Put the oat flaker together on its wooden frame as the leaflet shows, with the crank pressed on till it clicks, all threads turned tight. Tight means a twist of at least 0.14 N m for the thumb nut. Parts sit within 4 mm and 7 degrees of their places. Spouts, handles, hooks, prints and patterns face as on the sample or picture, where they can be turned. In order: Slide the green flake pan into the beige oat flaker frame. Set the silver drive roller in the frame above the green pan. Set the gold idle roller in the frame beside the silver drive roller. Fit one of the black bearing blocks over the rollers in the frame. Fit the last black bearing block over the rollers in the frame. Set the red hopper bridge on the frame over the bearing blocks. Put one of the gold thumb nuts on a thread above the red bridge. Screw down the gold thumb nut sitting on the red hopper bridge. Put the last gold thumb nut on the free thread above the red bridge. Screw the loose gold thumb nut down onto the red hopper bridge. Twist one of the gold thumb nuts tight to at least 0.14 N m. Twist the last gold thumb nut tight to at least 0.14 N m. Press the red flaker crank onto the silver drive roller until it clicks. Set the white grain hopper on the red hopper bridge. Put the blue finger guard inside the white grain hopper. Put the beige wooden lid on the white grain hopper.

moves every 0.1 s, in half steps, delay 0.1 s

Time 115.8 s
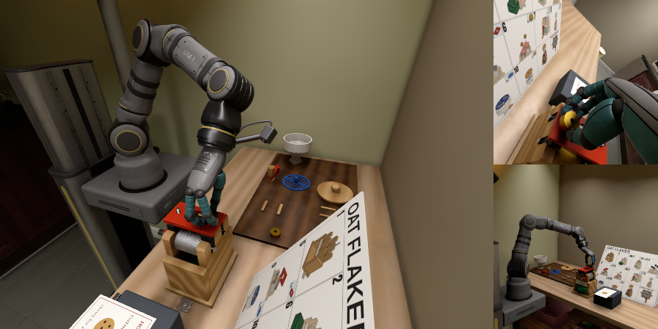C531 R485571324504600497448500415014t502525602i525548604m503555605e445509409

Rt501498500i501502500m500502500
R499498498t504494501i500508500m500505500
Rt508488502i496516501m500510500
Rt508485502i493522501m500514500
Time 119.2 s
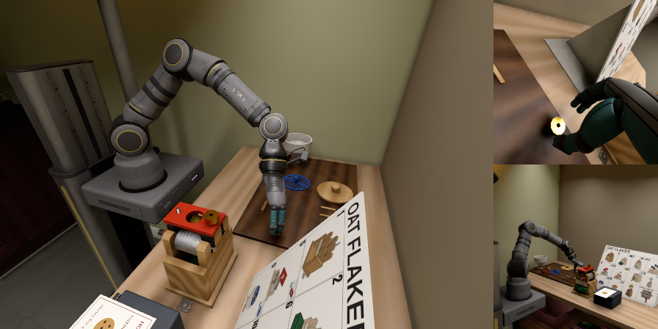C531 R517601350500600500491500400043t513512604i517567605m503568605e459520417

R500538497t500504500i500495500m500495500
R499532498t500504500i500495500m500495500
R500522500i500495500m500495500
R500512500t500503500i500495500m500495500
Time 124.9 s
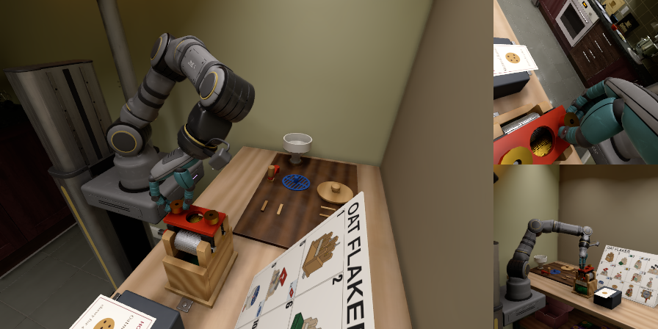C531 R468570330501600498400501500018t513522604i518552605m504553605e457517403

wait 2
Rt501510498i500494499m500497499
R500504500t500503500i500498500m500499500
Rt500499500i500501500m500501500
Rt500499500m500501500
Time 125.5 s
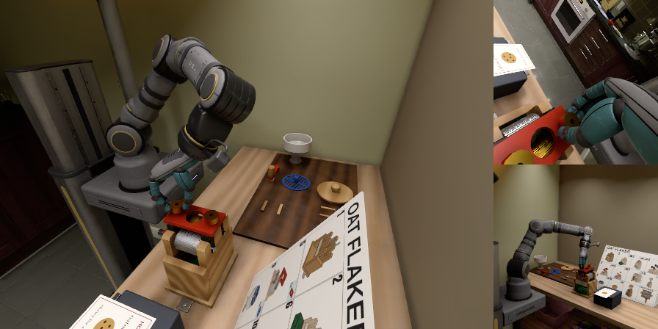C531 R468570330500600498400500502019t513522604i518553605m504553605e457518402

R502502499t500498500i500502500m500502500
R500498500t500498500i500502500m500503500
R497496510t500495500i500507500m500507500
R492498522500500500500t500490500i500513500m500512500
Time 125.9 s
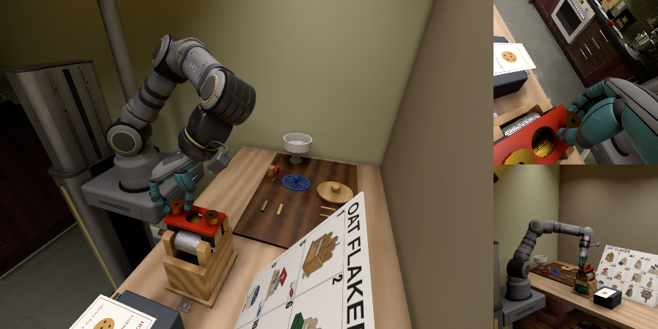C531 R468570330500600498400500502023t513519604i518555605m504556605e457517402

R477498536t500486500i500517500m500516500
R459500542t500490500
R444500526
R444500503
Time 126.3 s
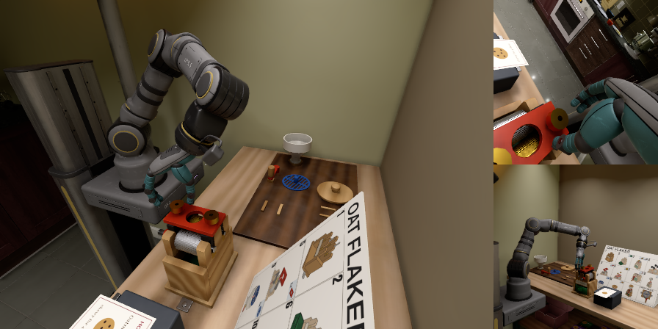C531 R465570336501600498400501502052t513507605i518571605m504571605e453514407

R481500485
R523500477
R538500468
R530502457
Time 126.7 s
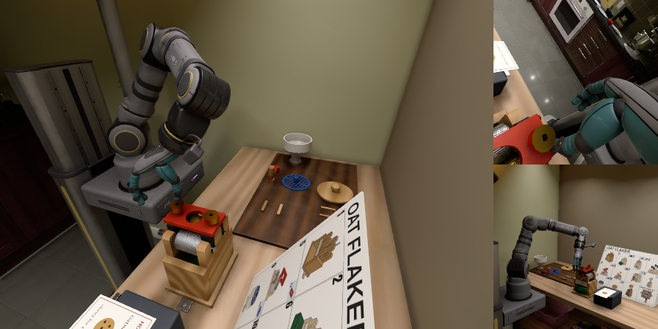C531 R460570335501600498400501502055t512506604i518573605m504573605e450512407

R502502453
R479500456t504501500
R460500475t504502500
R453500498t503505500
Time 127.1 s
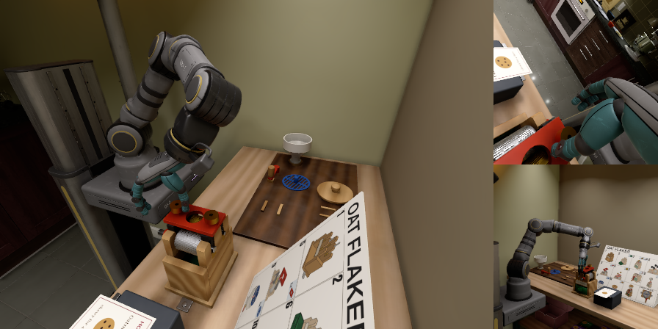C531 R462570328500600499400500501059t512501604i518573605m504573605e455516402

R461500525
R478498540t500505500
R503498543t497503500
R527500538
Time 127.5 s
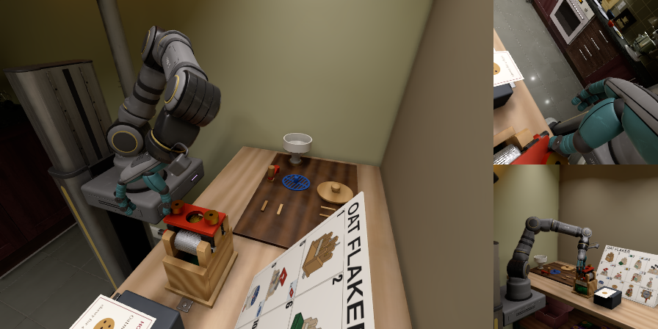C531 R456570329501600498400501502055t517506604i518573605m504573605e451512405

R542500518t496498500
R548502496t496495501
R538502471t498494501
R520502457t501494500
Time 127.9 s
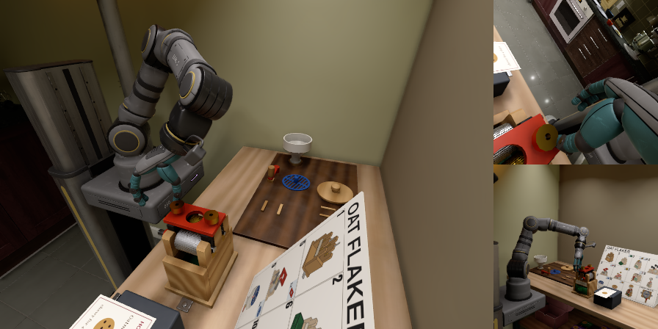C531 R461570335501600498400501502051t511510604i518573605m504573605e451513407

R495502454t504496500
R472500461t506499500
R458500482
R454498505t504505501
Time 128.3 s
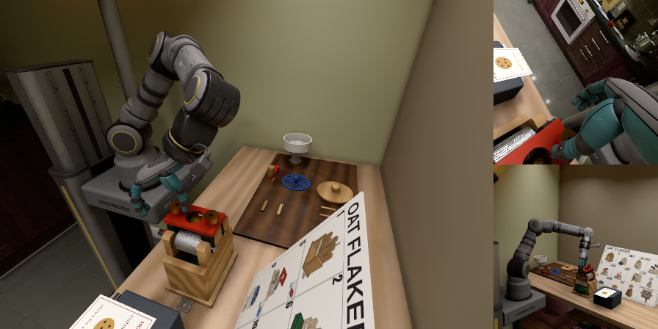C531 R462570328500600499400500501061t511500604i518573605m504573605e455516402

R466500529
R485500542t499506500
R511500544t495505500
R533500536t493502500
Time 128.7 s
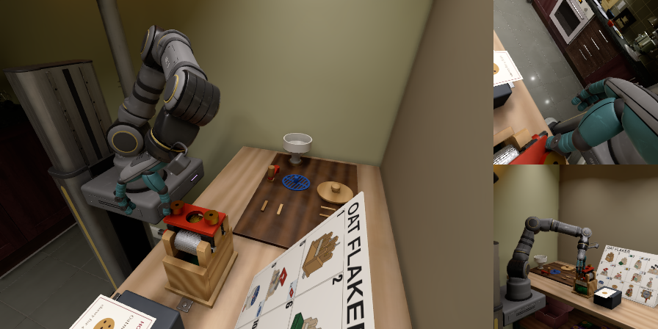C531 R455570331501600498400501502055t519506605i518573605m504573605e450512405

R546500510t494498500
R547502489t496495499
R533502464t498494499
R513502455t501494500
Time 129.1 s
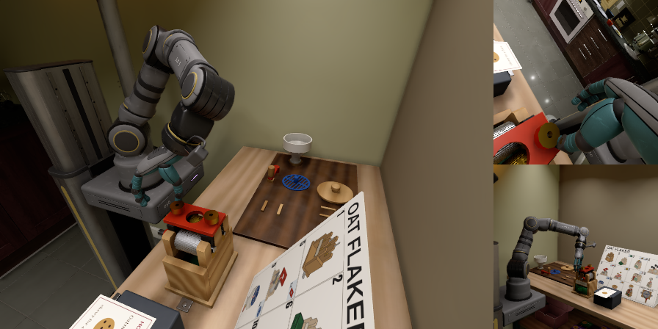C531 R461570334500600498400500502051t509510604i518573605m504573605e452513406

R486500455t504496500
R464500467t506500501
R454500490t506503501
R455500514
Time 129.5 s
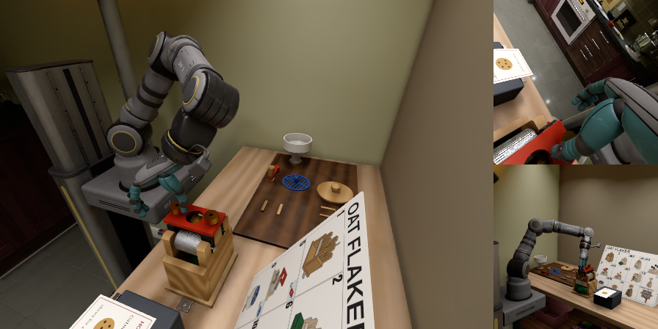C531 R461570327500600498400500501061t511500604i518573605m504573605e455516402

R471500535t500506500
R493500546t497506500
R520500542t494504500
R539500528t494500500
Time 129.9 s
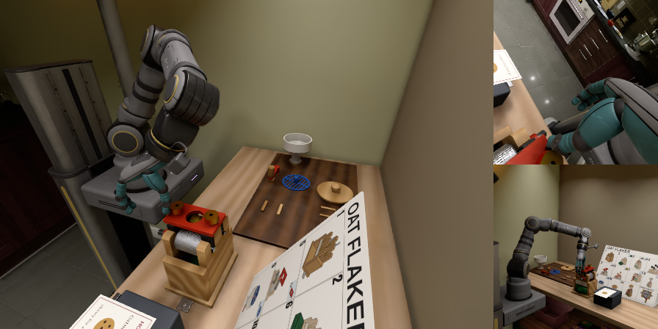C531 R455570331501600498400501502054t518507604i518573605m504573605e450512405

R547500502t495498500
R545502480t497495500
R525502460t499494500
R505502454t503495500
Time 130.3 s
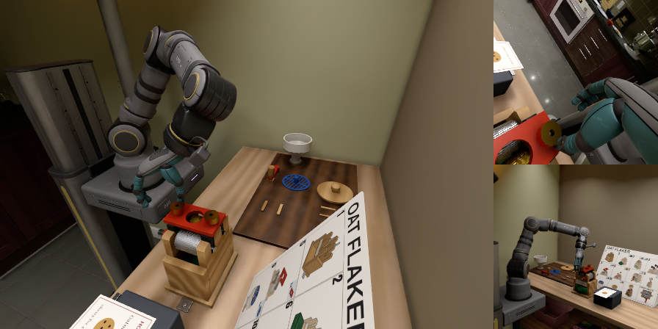C531 R462570334500600498400500502052t509509604i518573605m504573605e453514406

R478500459t505497500
R463500468t506501500
R471498472
R494498472t502505500
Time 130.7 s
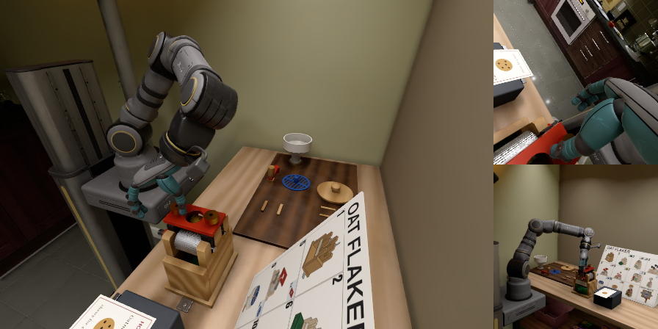C531 R462571328500600498400500501060t511500604i518573605m504573605e455516401

R523500480
R543500497t500502500
R548500529t499501500
R544500550
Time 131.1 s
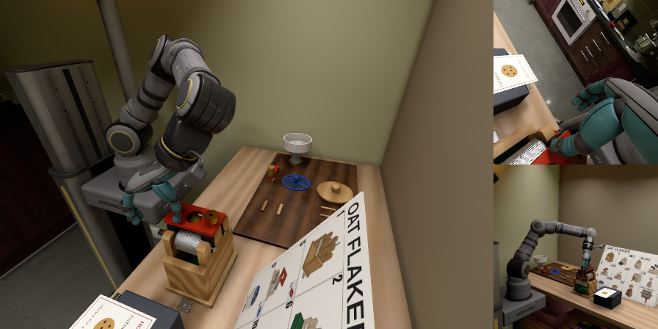C531 R461571324500600498400500502056t514505604i518573605m504573605e457518399

R527500545
hold
hold
R500500500
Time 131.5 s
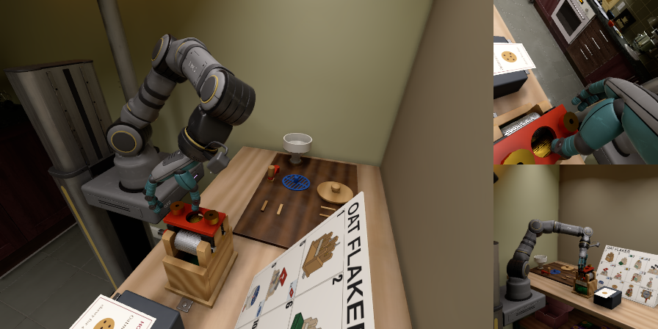C531 R468571331500600498400500502055t513505604i518573605m504573605e457517403

hold
hold
R496498508
R488498517
R480498520
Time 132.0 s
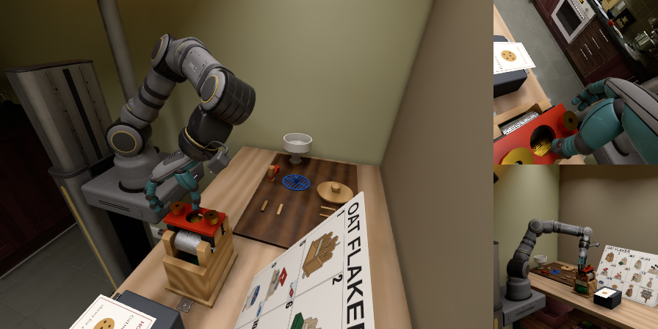C531 R468571331500600498400500502055t513505604i518573605m504573605e457517403

R475500514
R479500486
R484500459
R475500451
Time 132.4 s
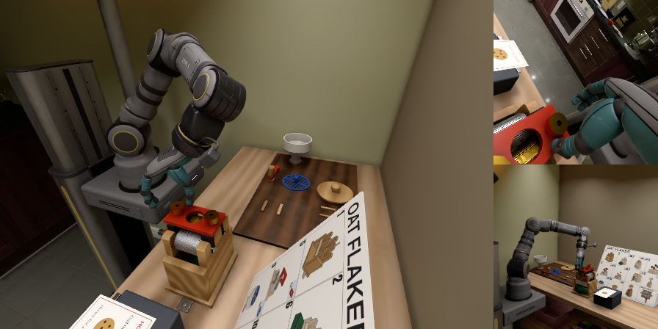C531 R464570333501600498400501502055t513505604i518573605m504573605e454514405

R463500463t501501501
R454500490
R455500514t500505501
R473500536
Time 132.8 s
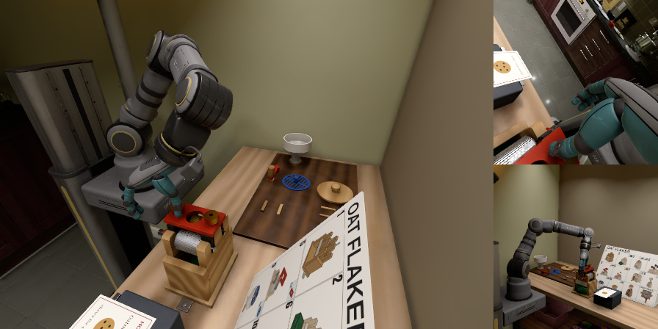C531 R459571327501600498400501502059t514501604i518573605m504573605e454515402

R494500548t497505500
R520500542t494503500
R541500527t494500499
R547500499t496498499
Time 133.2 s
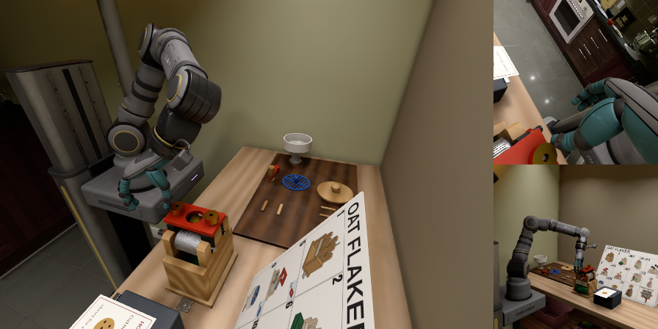C531 R456571334501600498400501502051t514509605i518573605m504573605e449511407

R547502479t498494499
R539502472t500494500
R538502478t504491501
R529500485t506493501
